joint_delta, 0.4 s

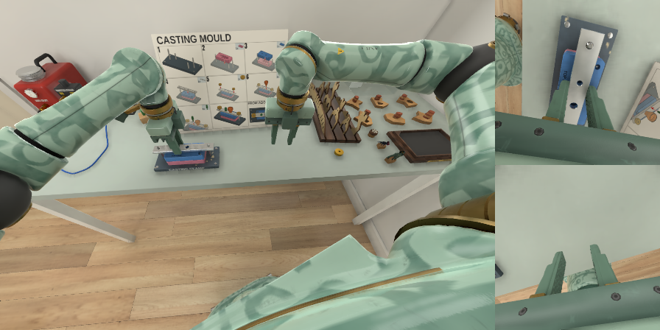R joints 108 61 -93 119 -123 109 -129, 462 -272 85, 0 0 -100, -47 -88 0, 36. L joints 94 6 -75 68 118 -123 -9, 587 9 67, 0 0 -100, 93 -37 0, 25. Torso joints 207. Base. Camera 193 -32 430, 53 -26 -81, -43 -90 0

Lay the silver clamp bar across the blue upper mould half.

R500500500500500500500500 L492501500499489507494475
